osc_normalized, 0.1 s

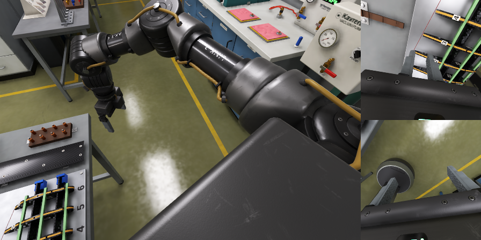R 602 -125 978, 0 0 -100, 64 -77 0, 110. L 366 446 976, 0 0 -100, -29 -96 0, 26. Base. Camera 101 -50 1521, 48 -38 -79, -63 -78 0

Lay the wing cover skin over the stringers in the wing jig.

[0.002, 0.005, -0.002, 0.000, 0.000, 0.000, -1.00, -0.002, 0.003, -0.002, 0.000, 0.000, 0.000, 0.53, 0.070, 0.001, 0.069]
